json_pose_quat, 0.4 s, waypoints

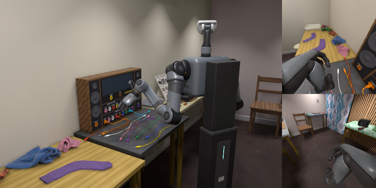R 421 -409 207, 53 -11 -84, -40 -91 -13, 10, tips 18 27 108, 26 65 109, 6 44 75, -13 40 67. L 318 495 209, 50 23 -83, 59 -80 13, 10, tips 17 -27 108, 26 -65 109, 6 -44 75, -13 -40 67. Base. Camera -1134 986 702, 89 -39 -25, -41 -91 -1
{"right": {"position": [0.421, -0.409, 0.207], "rotation": [0.006, -0.935, 0.216, -0.282], "gripper": 0.010, "thumb": [0.018, 0.027, 0.108], "index": [0.026, 0.065, 0.109], "middle": [0.006, 0.044, 0.075], "ring": [-0.013, 0.040, 0.067]}, "left": {"position": [0.318, 0.495, 0.209], "rotation": [0.026, -0.904, -0.317, -0.286], "gripper": 0.010, "thumb": [0.017, -0.027, 0.108], "index": [0.026, -0.065, 0.109], "middle": [0.006, -0.044, 0.075], "ring": [-0.013, -0.040, 0.067]}, "base": [0.000, 0.000, 0.000]}

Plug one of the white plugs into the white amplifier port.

{"right": {"position": [0.420, -0.409, 0.207], "thumb": [0.018, 0.028, 0.108], "index": [0.026, 0.066, 0.109]}, "left": {"position": [0.409, 0.392, 0.173], "rotation": [-0.004, -0.958, -0.093, -0.273], "gripper": 0.011}}
